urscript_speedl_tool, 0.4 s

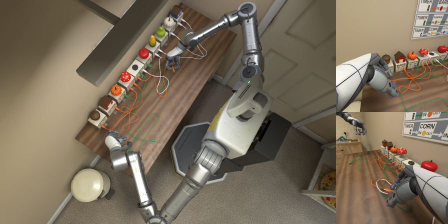R 114 1409 717, 10 85 -52, -98 0 -18, 0, tips 18 40 122, 20 61 123, 7 49 67, -12 46 60. L -188 1310 262, 29 84 46, 84 0 -54, 5, tips 17 -36 122, 18 -66 124, 7 -47 80, -11 -44 72. Base. Camera 1513, 5 96 29, 100 -6 0

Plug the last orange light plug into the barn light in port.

speedl(in_tool([0.019, 0.050, 0.001, -0.35, -0.01, 0.58]), a=5) # right
rq_move(255) # right
set_thumb([0.000, 0.000, 0.000]) # right
set_index([0.000, 0.000, 0.000]) # right
set_middle([0.000, 0.000, 0.000]) # right
set_ring([0.000, 0.000, 0.000]) # right
speedl(in_tool([-0.001, 0.000, 0.000, 0.00, 0.00, 0.00]), a=5) # left
rq_move(244) # left
set_thumb([0.000, 0.000, 0.000]) # left
set_index([0.000, 0.000, 0.000]) # left
set_middle([0.000, 0.000, 0.000]) # left
set_ring([0.000, 0.000, 0.000]) # left
set_base([0.000, 0.000, 0.000])
